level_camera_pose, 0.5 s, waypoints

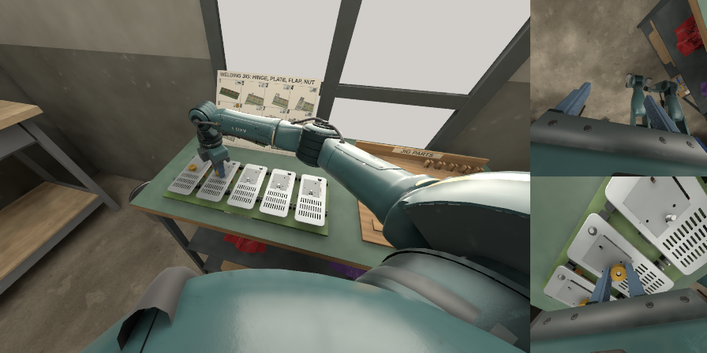R -159 431 442, 0 100 0, 62 0 -79, 25. L -419 273 32, 0 100 0, 92 0 38, 94. Base. Head -25 46. Camera 482, 0 72 70, 100 0 0
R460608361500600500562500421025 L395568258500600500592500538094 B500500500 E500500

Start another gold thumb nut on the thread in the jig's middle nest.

R460606361500600500561500421038
